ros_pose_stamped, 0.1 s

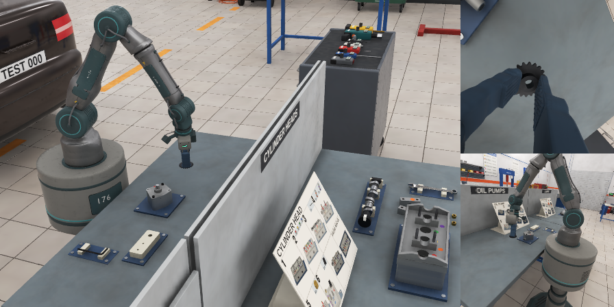R 310 286 99, -21 16 -97, -76 59 26, 24. Base. Camera 1767 -833 1076, -65 60 -46, 70 72 -4
pose: {position: {x: 0.3099, y: 0.2861, z: 0.0994}, orientation: {x: 0.437, y: -0.890, z: -0.117, w: 0.059}}
gripper: {position: 0.0238}
base: {forward: 0.0000, left: 0.0000, turn_left: 0.000}

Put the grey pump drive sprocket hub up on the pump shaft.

pose: {position: {x: 0.3179, y: 0.2605, z: 0.1053}, orientation: {x: 0.362, y: -0.923, z: -0.118, w: 0.048}}
gripper: {position: 0.0000}
base: {forward: 0.0000, left: -0.0001, turn_left: 0.000}
